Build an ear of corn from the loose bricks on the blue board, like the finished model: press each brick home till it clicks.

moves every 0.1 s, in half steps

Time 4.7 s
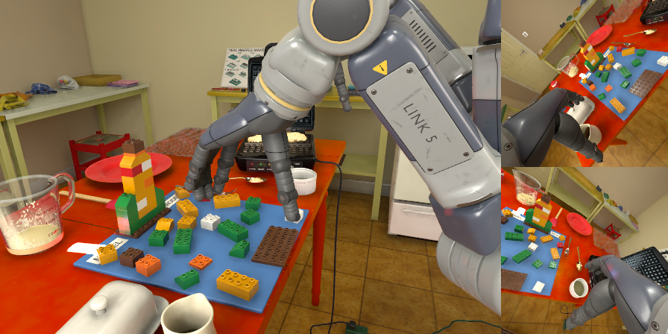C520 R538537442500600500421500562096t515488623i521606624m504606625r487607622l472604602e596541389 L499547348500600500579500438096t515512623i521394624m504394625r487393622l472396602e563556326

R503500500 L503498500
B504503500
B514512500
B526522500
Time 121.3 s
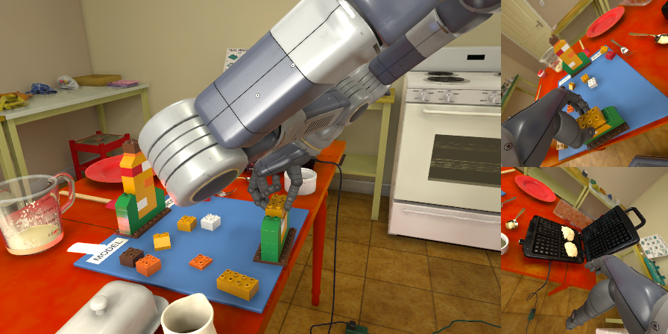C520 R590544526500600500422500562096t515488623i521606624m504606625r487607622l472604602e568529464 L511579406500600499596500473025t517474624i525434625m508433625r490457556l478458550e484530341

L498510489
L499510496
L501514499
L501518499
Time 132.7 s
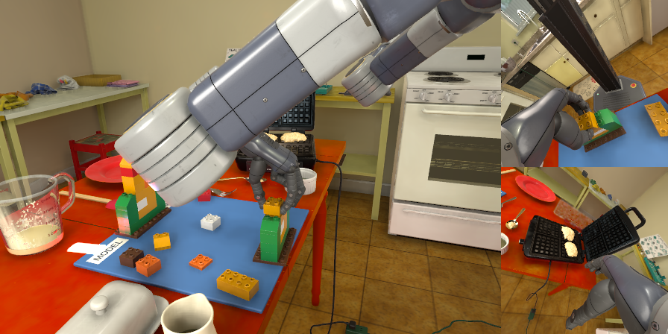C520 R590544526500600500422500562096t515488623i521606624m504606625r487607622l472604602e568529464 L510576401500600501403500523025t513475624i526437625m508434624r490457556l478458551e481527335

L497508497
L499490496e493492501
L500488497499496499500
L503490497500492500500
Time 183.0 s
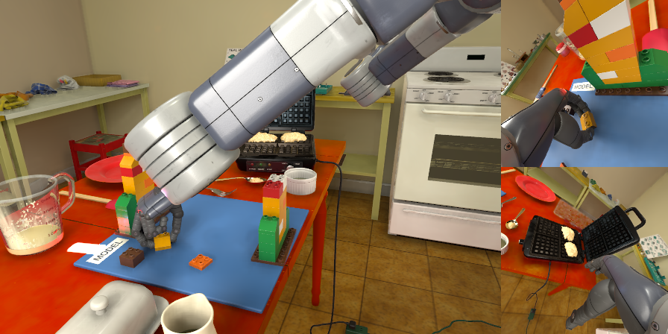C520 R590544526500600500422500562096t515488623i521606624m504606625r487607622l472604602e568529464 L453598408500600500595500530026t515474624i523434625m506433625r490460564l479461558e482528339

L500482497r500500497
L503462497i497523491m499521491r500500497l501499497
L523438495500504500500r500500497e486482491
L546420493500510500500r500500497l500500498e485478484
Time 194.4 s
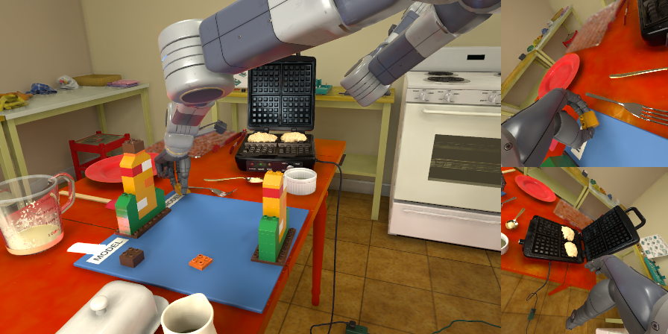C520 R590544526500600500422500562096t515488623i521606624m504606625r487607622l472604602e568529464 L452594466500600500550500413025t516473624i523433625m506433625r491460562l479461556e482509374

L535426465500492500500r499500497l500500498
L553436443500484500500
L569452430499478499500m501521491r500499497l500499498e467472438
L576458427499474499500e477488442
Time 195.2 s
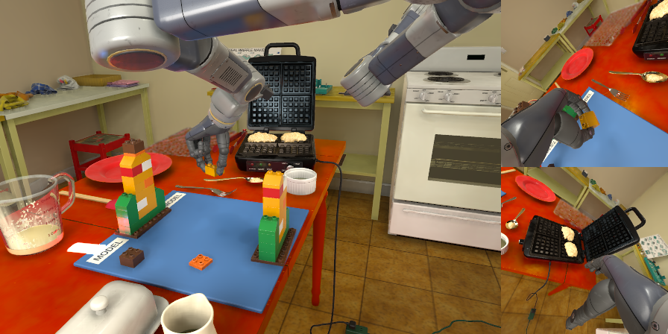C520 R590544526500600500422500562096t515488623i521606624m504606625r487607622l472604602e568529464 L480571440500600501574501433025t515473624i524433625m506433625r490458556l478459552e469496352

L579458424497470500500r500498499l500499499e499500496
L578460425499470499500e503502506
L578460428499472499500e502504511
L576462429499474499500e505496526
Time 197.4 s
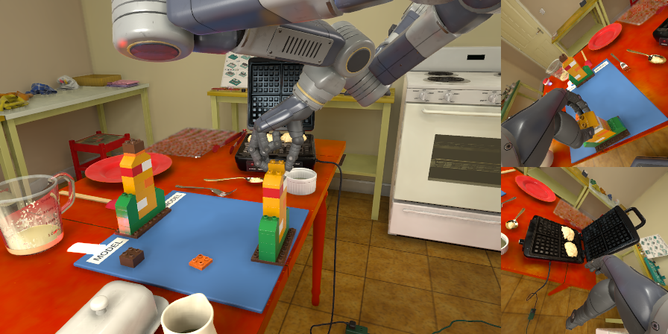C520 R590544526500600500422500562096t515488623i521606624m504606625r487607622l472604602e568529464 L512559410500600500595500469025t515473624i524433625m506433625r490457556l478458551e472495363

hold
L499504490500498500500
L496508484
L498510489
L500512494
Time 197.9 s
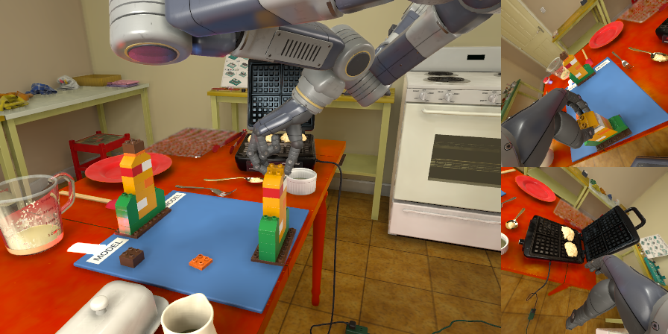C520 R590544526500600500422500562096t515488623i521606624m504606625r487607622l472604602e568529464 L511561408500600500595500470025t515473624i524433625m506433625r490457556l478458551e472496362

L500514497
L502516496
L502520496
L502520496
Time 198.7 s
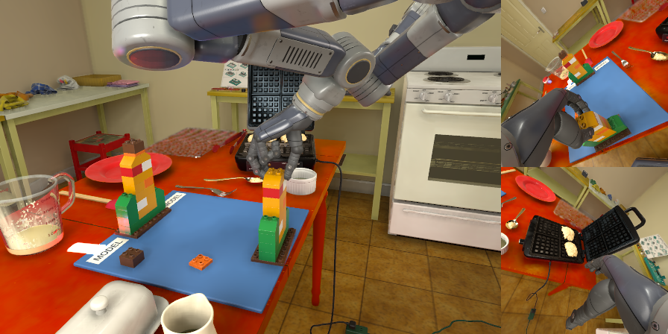C520 R590544526500600500422500562096t515488623i521606624m504606625r487607622l472604602e568529464 L511563408499600500596501470025t515473624i524433625m506433625r490457556l478458551e472497361

Le505550479
Le511574465
Le517580462
Le523578463
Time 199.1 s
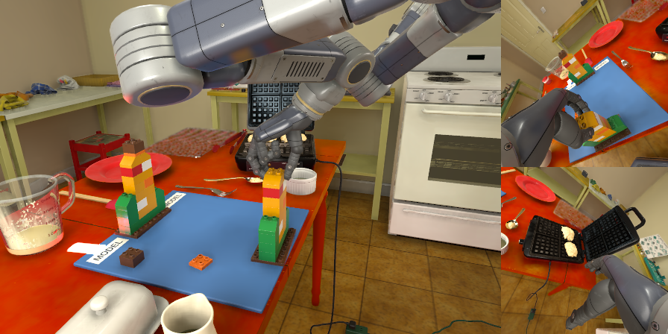C520 R590544526500600500422500562096t515488623i521606624m504606625r487607622l472604602e568529464 L511563408500600500596501470025t515473624i524434625m506434625r490457556l478458551e474509355

Le527576464
Le531574463
L503520494e535570465
Le532556470
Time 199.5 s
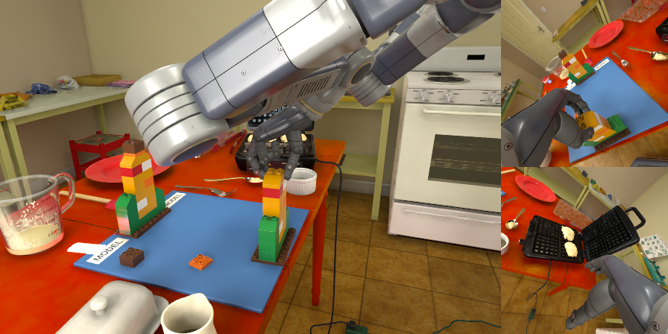C520 R590544526500600500422500562096t515488623i521606624m504606625r487607622l472604602e568529464 L511563408500600501596501470025t515473624i524433625m506433625r490457556l478458551e480524348

hold
hold
L502510496t504466486i497517495m499517493
L502502496t501486497i499507499m500507498
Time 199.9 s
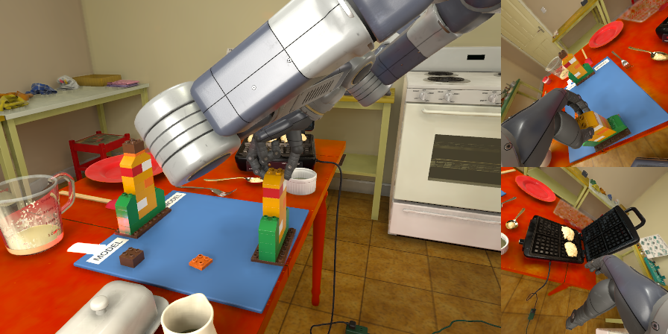C520 R590544526500600500422500562096t515488623i521606624m504606625r487607622l472604602e568529464 L511563408500600501595500470025t515473624i524433625m506433625r490457556l478458551e482527347

L502500496t500501500i500499500m500499500
L502498496t500502500i501498500m500499500
L502496496t500502500i500497500m500497500
L503492497t500503500i500497500m500497500e488484508
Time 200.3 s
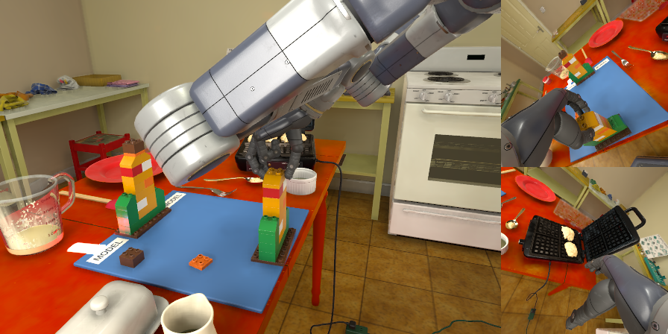C520 R589544526500600500422500562096t515488623i521606624m504606625r487607622l472604602e568529464 L511562408500600500595500470030t515476624i524431625m506431625r490457556l478458551e482527348

L500478497t500508500i500492500m500492500r500501502l500501501e471450524
L493464498t500507500r500502506l501502505e458424528
L462464491t500504500i500497500m500497500r500502504l500502504e455424487
L428478485500502500500r500502506l501501506e459438435
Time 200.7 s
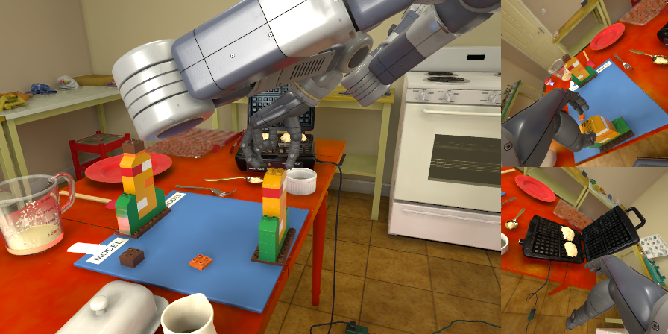C520 R590544526500600500422500562096t515488623i521606624m504606625r487607622l472604602e568529464 L508556407500600500595500470045t515483624i524423625m506423625r490459560l478460555e475514350

L405506477r500501505e470456397
L393530473500504500500t500499500l501501504e486470382
L389542475r500500502l500500502e497474388
L391544476500504500500l500500501e505476403
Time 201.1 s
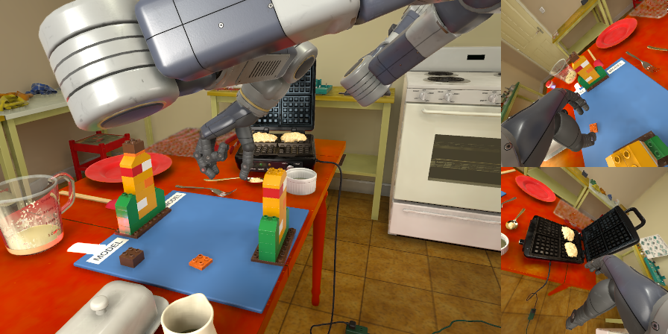C520 R589544526500600500422500562096t515488623i521606624m504606625r487607622l472604602e568529464 L489560403500600499595500468044t515483624i524424625m506424625r490460565l479461559e471506327

L391542476r500500501e510482420
L391542476501504501500e512484434
L392542477503504500500e512486451
L395544478501504501500e510494466
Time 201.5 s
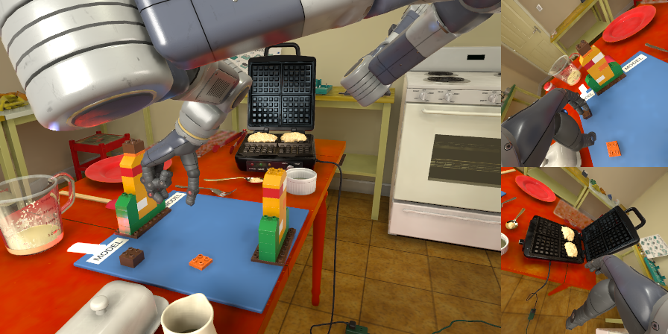C520 R589544526500600500422500562096t515488623i521606624m504606625r487607622l472604602e568529464 L462571398501600500594499465044t515482624i524424625m506424625r490460566l478461560e474502312

L403550478501504501500e508502482
L419556483e506512495
L444560489501502501500e504520504
L468560495
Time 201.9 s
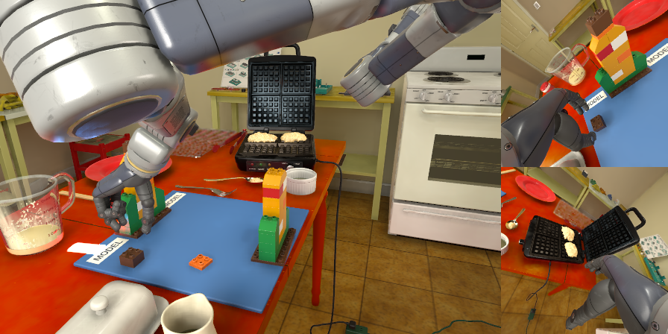C520 R589544526500600500422500562096t515488623i521606624m504606625r487607622l472604602e568529464 L445581394500600500593500463044t515482624i524424625m506424625r490460566l479461560e475503310

L487548498500502500500
L497534500500502500500
L500518500
L501508499
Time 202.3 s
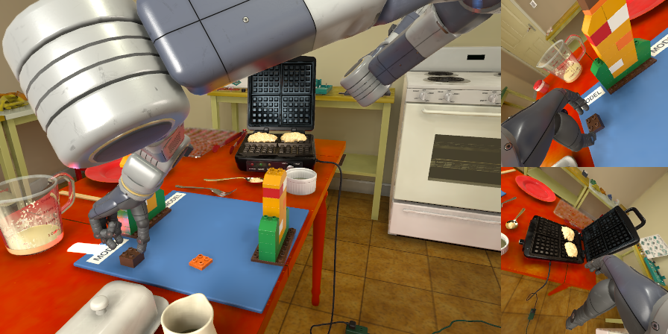C520 R589544526500600500422500562096t515488623i521606624m504606625r487607622l472604602e568529464 L441591394500600500592500462044t515482624i524424625m506424625r490460566l479461560e476508311

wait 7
L503498500
hold
hold
hold
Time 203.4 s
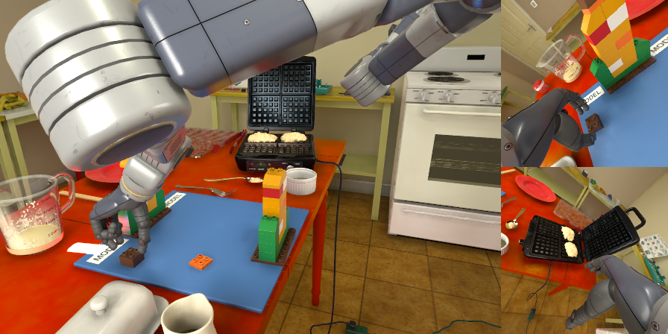C520 R589544526500600500422500562096t515488623i521606624m504606625r487607622l472604602e568529464 L442591394500600500592500462044t515482624i524424625m506424625r490460566l479461560e476508311

L503514500
L504526502
L503528500
L501522499
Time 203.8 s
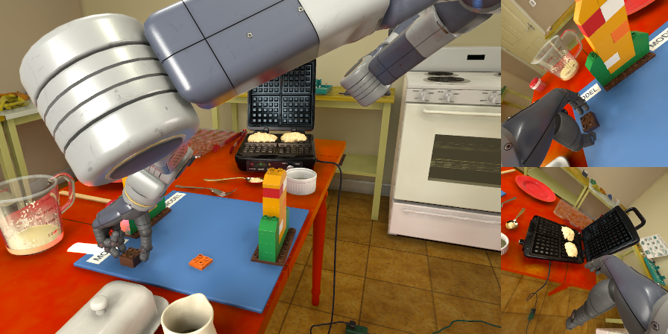C520 R589544526500600500422500562096t515488623i521606624m504606625r487607622l472604602e568529464 L442596394500600500592500462044t515482624i524424625m506424625r490460566l479461560e477511312

L501512499
hold
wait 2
Lt500495500i500505500m500505500
hold
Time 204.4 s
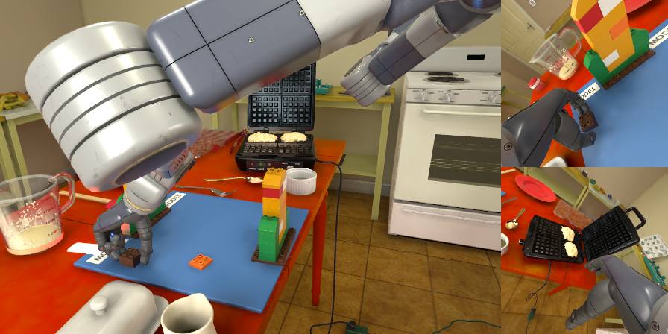C520 R589544526500600500422500562096t515488623i521606624m504606625r487607622l472604602e568529464 L442598394500600500592500462043t515482624i524424625m506424625r490460566l479461560e477513313

Lt500495500i500505500m500505500
Lt500496500i500505500m500505500
Lt500496500i500505500m500505500
Lt500496500i500505500m500505500
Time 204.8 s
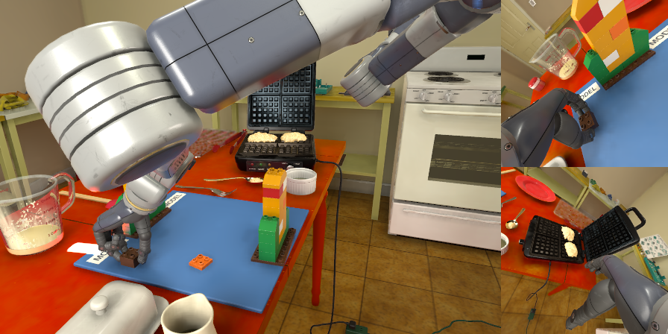C520 R589544526500600500422500562096t515488623i521606624m504606625r487607622l472604602e568529464 L442597394500600500592500462030t515476624i524432625m506432626r490460566l479461560e477513313

Lt501493498i499503499m500503498
Lt502476493i498511497m500511496r500500498l500500498
Lt504461484i497518494m500518492r500500497l501500497
Lt505458481i497521492m499520491r500500497
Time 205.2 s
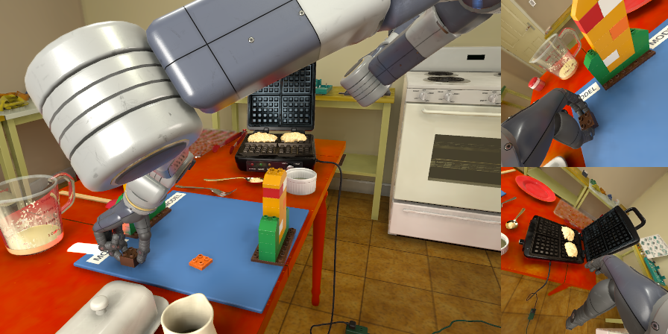C520 R589544526500600500422500562096t515488623i521606624m504606625r487607622l472604602e568529464 L442597394500600500592500462026t515474624i523433625m506433625r490460564l479461558e477513313

L501494499i497523492m499522490r500500497l501499497
L501488499t505459481r500500497e494488500
L501476499500502500500r500500497l500500498e492480500
L504464499t505458480r500500497l500500498e492474494
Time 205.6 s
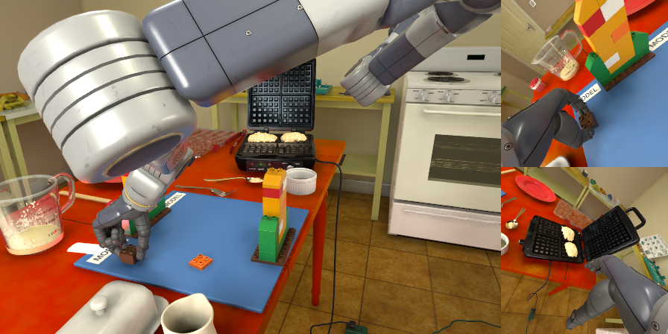C520 R589544526500600500422500562096t515488623i521606624m504606625r487607622l472604602e568529464 L442596394500600500592500462025t515474624i523434625m508434625r490460561l479460555e476510312

L513456499500512500500
L526460498500530500500r500499497l500499498
L537472496500546500500e495450472
L546486493500562500500e492438477
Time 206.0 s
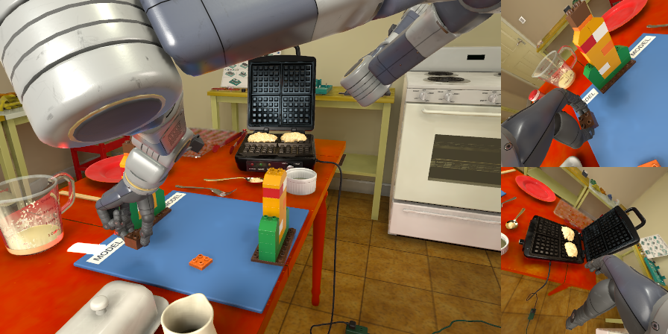C520 R589544526500600500422500562096t515488623i521606624m504606625r487607622l472604602e568529464 L445588394500600500585500448025t515474624i523434625m508434625r490459558l478459553e475502307

L550496495500570500500r500499499l500499498e486428494
L551500496501572499500e478412518
L552502498501574499500e470400553
L551502496500572500500i498522492r499499499
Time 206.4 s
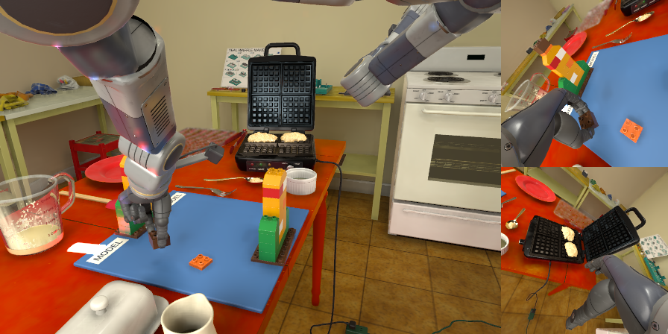C520 R589544525500600500422500562096t515488623i521606624m504606625r487607622l472604602e568529464 L458587393500600500541500409025t515474624i523434625m508434625r490458556l478458551e471484310

L544500497500564500500
L534498498500548500500e489452559
L527498497500538500500e496486528
L526500495500534497500e498496513
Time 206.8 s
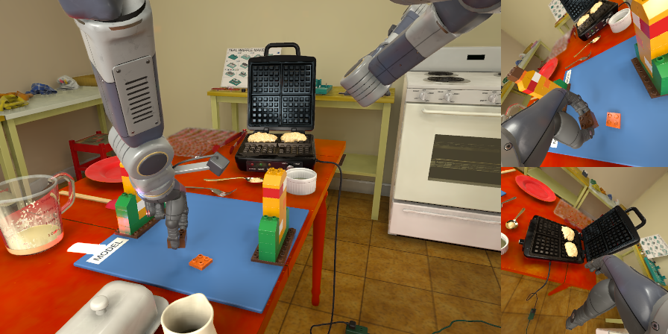C520 R589544526500600500422500562096t515488623i521606624m504606625r487607622l472604602e568529464 L465587392499600500503500400025t515474624i524434625m508434625r490458556l478458551e469473322

L528502495500538497500e497502517
L534508496500550500500e497506517
L535512497500556500500e495518518
L531516498500550500500e495528513
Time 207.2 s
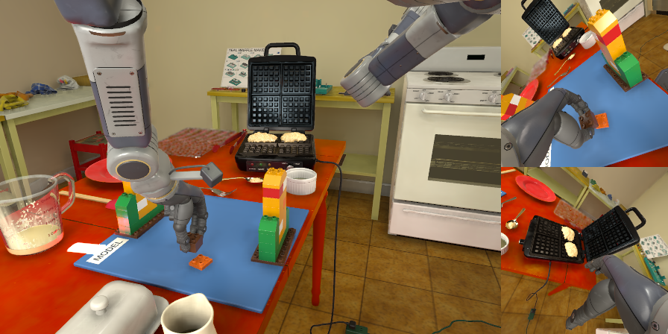C520 R589544526500600500422500562096t515488623i521606624m504606625r487607622l472604602e568529464 L472589392500600500468500405025t515474624i524434625m508434625r490458556l478458551e468474325

L520518498500540500500e495532510
L511516498500528500500e497532506
L504510499500518500500e499526501
L501506499500510500500e500520497
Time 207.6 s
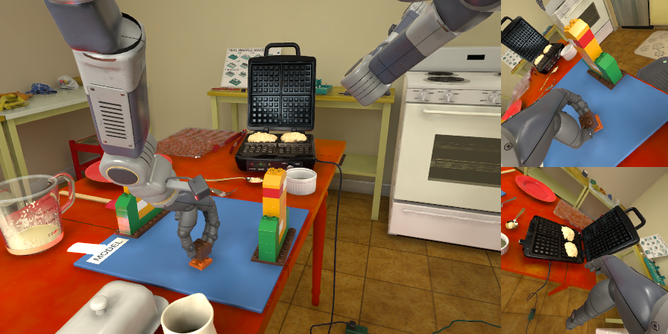C520 R589544526500600500422500562096t515488623i521606624m504606625r487607622l472604602e569529463 L475592391500600500448500415025t515474624i524434625m508434625r490458556l478458551e467480325

L500502500500504500500e500514497
hold
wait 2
L501498499
hold
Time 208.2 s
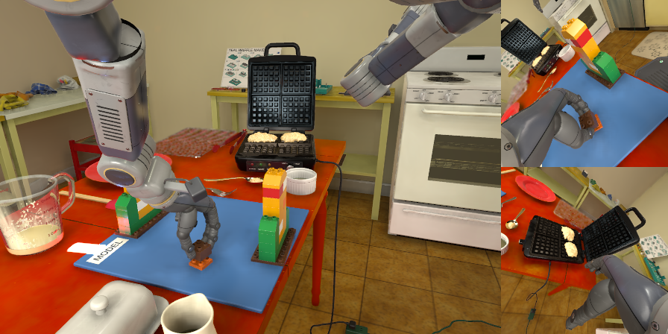C520 R589544526500600500422500562096t515488623i521606624m504606625r487607622l472604602e568529464 L475593391500600500445500416025t515474624i524434625m508434625r490458556l478458551e468482324

hold
L501504499
L503510500
L503512500e502522493
L501512499
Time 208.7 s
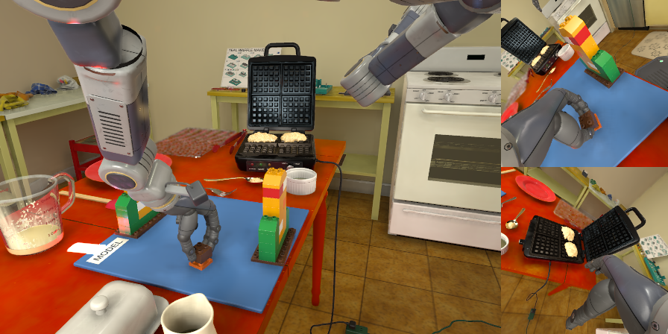C520 R589544526500600500422500562096t515488623i521606624m504606625r487607622l472604602e568529464 L475594391500600500445500416025t515474624i524434625m508434625r490458556l478458551e468484324

L500512497
L500514497e503522492
L500522497t506458480i497521492m497522490r500499500
L499528496
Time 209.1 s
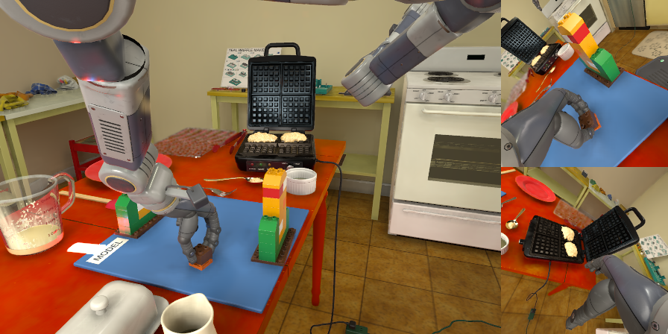C520 R590544526500600500422500562096t515488623i521606624m504606625r487607622l472604602e568529464 L475595392500600500446500416025t515474624i524434625m508434625r490458556l478458551e468487322

hold
hold
hold
hold
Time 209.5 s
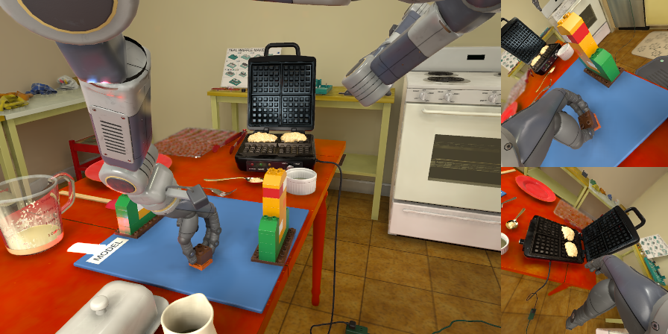C520 R590544526500600500422500562096t515488623i521606624m504606625r487607622l472604602e568529463 L475596392501600500445500416025t515474624i524434625m506434624r490457556l478458551e468487322

L499508496e503512489
L499490496e503504483
L500488497e503498483
L502488496
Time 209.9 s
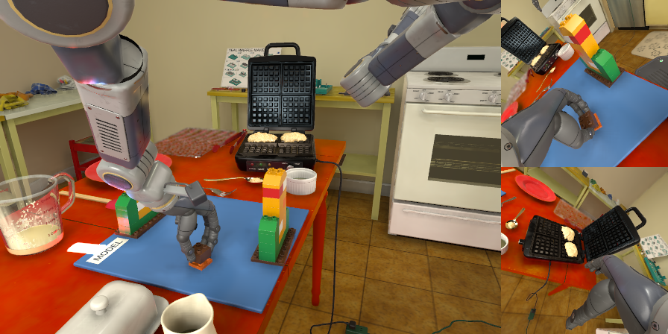C520 R589544526500600500422500562096t515488623i521606624m504606625r487607622l472604602e568529464 L475594392500600499445500416025t515474624i524434625m506434625r490457556l478458551e469487320

L504496496
L503502497
L501506499
L500510500
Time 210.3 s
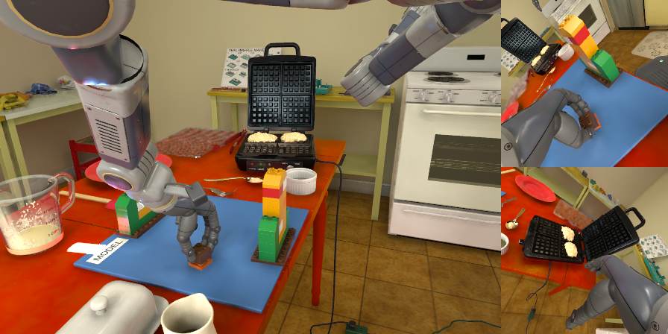C520 R590544526500600500422500562096t515488623i521606624m504606625r487607622l472604602e568529464 L475594391500600500445500416025t515474624i524434625m506434625r490457556l478458551e469488319

L501512499t504458480i497522492m499521490
L501514499
L501522499
L500526497
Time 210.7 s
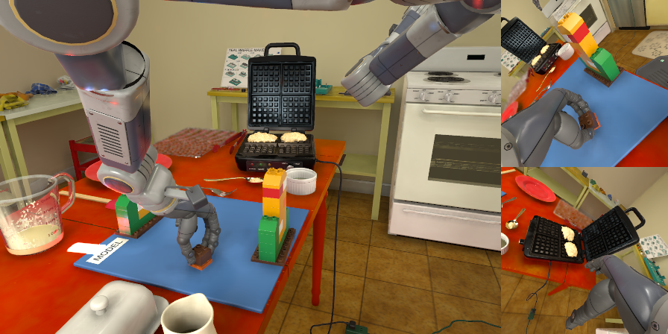C520 R590544525500600500422499562096t515488623i521606624m504606625r487607622l472604602e568529464 L475595391500600500446500416025t515475624i525435625m507435624r490457556l478458551e469489320

L500526497
hold
L500526494
hold
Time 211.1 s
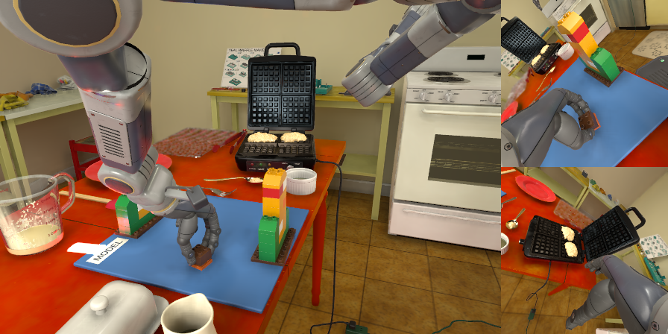C520 R590544526500600500422500562096t515488623i521606624m504606625r487607622l472604602e568529464 L475596391500600500446500416025t515475624i525435625m507435624r490457556l478458551e469489320

L500518497500500500500
L500500497
L501484499
L501480499
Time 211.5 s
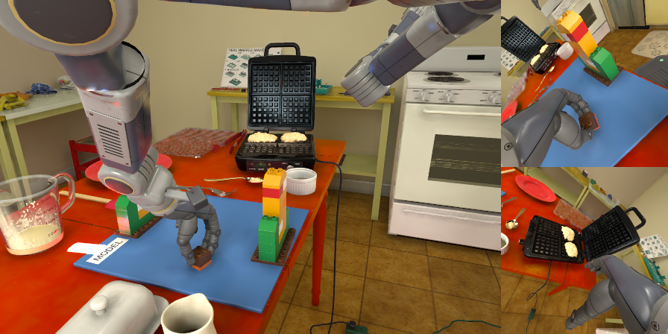C520 R589544526500600500422500562096t515488623i521606624m504606625r487607622l472604602e568529464 L475595391500600499446500416025t514475624i525435625m507434625r490457556l478458551e469488320

L504484499
L504496499
L501502499
L501508499
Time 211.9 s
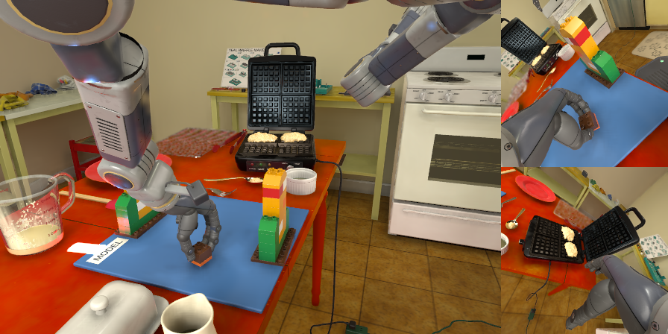C520 R590544526500600500422500562096t515488623i521606624m504606625r487607622l472604602e568529464 L475594391500600500446500416025t514475624i525435625m507434625r490457556l478458551e469487319

L501510499
L501514499
L501516499t507457480
L500518497
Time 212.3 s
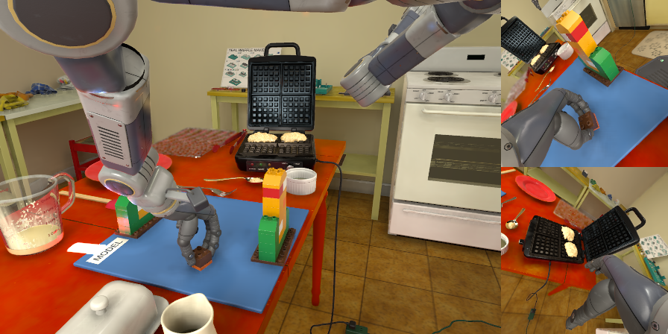C520 R589544526500600500422500562096t515488623i521606624m504606625r487607622l472604602e568529464 L475596391500600500446500416025t514475624i525436625m507434625r490457556l478458551e469489320

L500524497
L500524497
hold
L499524496
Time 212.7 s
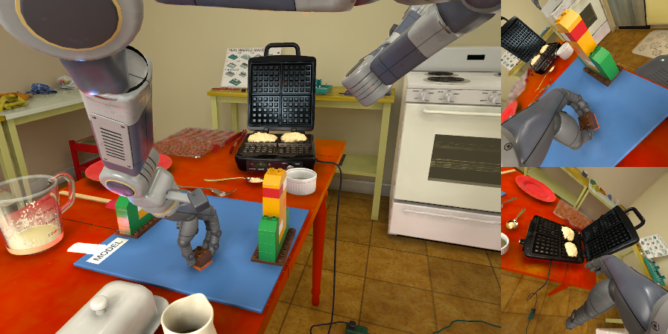C520 R590544525500600500422499562096t515488623i521606624m504606625r487607622l472604602e568529464 L475597391500600500446500416025t514475624i525436625m507435624r490457556l478458551e469490320

hold
L499522496
L500508497
L500494497
